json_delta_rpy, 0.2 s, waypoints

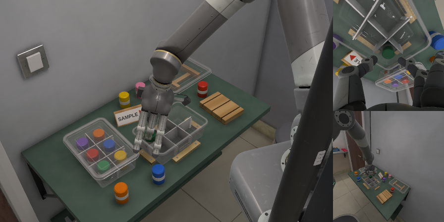R 469 305 94, 6 23 -97, -94 35 3, 55, tips 0 -42 176, 30 122 160, 0 36 178, -30 117 163. Base. Camera -369 475 930, 72 -20 -67, -28 -96 -2

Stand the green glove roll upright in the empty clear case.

{"arm": {"position": {"x": 22.0, "y": 4.0, "z": 20.0}, "rotation": {"roll": -0.4, "pitch": 0.1, "yaw": -5.7}, "grip": 0.37, "thumb": {"thumb_x": 0.0, "thumb_y": 0.9, "thumb_z": 0.1}, "index": {"index_x": 0.0, "index_y": 2.3, "index_z": -2.4}, "middle": {"middle_x": 0.0, "middle_y": 1.3, "middle_z": -0.1}, "ring": {"ring_x": 0.0, "ring_y": 4.8, "ring_z": -3.7}}, "base": {"forward": 0.8, "left": 0.0, "turn_left": 0.0}}
